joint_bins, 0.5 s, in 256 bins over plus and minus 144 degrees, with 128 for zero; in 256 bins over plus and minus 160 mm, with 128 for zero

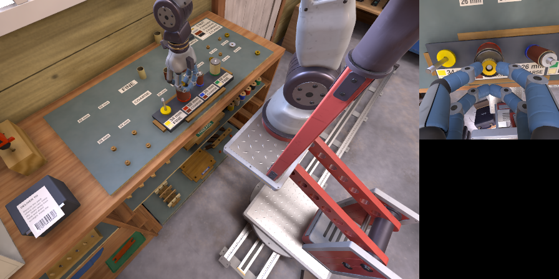R joints -21 15 135 0 31 115, 626 136 934, -1 0 -100, -6 -100 0, 16, tips 19 -15 146, 18 17 146, -18 5 142, -18 -4 142. Torso joints 408. Base. Camera 228 465 1444, 32 -38 -87, -75 -66 1

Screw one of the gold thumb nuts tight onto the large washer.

127 128 128 128 128 146 2 128 128 128 128 128 128 128 128 128 128 128 128 128 128 128 128
